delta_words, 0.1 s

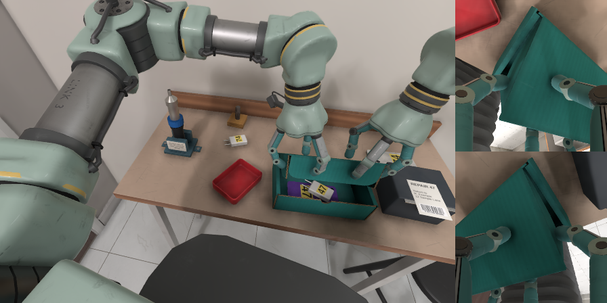R 290 359 298, -21 97 -9, 27 -3 -96, 61, tips 0 -37 146, 35 21 147, -33 19 147. L 161 361 315, 19 97 -14, 53 2 85, 61, tips 0 38 147, 33 -20 147, -34 -17 147. Base. Camera 1309, 0 73 69, 100 0 0

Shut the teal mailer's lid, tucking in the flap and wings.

R left 3 down 17 near 9 tipaway 8 ccw 2 tipright 1 close 15t500499500i492494499m499497500 L left 1 down 15 near 9 tipaway 8 cw 2 tipright 1 close 3t500500500i496504499m499502500 B500500500
